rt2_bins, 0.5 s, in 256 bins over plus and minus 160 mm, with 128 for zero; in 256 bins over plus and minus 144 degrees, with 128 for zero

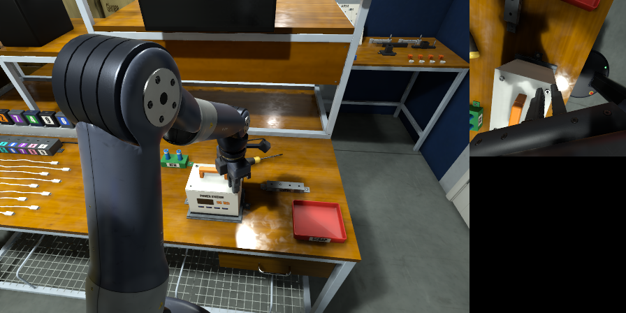R 460 -110 151, -1 1 -100, -82 -57 1, 15. Base. Camera -9 -187 710, 72 11 -68, 13 -99 -3

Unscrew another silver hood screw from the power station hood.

0 128 128 128 128 128 71 221 128 128 128
